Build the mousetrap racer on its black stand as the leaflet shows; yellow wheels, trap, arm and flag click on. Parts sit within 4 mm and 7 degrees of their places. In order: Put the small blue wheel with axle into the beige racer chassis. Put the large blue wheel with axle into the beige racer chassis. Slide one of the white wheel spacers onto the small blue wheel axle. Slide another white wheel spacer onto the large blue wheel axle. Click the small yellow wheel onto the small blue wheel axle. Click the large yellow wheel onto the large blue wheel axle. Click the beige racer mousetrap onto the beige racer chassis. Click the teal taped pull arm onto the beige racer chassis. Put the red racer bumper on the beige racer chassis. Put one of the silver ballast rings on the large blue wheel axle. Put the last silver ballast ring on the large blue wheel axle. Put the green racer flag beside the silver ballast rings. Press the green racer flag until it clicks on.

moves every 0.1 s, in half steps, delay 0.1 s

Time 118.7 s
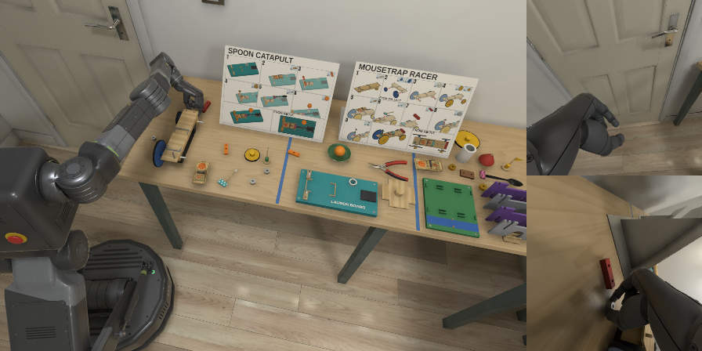C556 R436754493503585447600500506002t515535625i516560626m506544571r490540563l479539557e417686442 L256705475541591503507500400005t515468625i516439626m506457574r490460566l478461559e199672381

R503446497t502510497i502490497m500500497r500500497
R503426497t501506498i501494498m500500497r500500497l500500498
R503424497m500500497r500501498l500500498
R500436497i500495498l500501499
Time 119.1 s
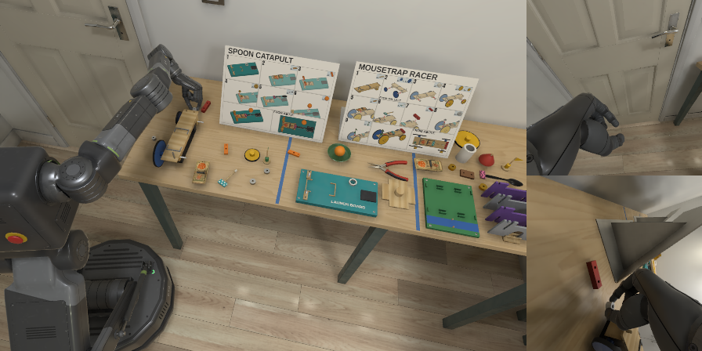C556 R436743493503585447600500506003t515534625i516560626m506544568r490540560l479540554e419681441 L256705475541591503507500400005t515468625i516439626m506457574r490460566l478461559e199672381

R500460497
R501480498
hold
hold
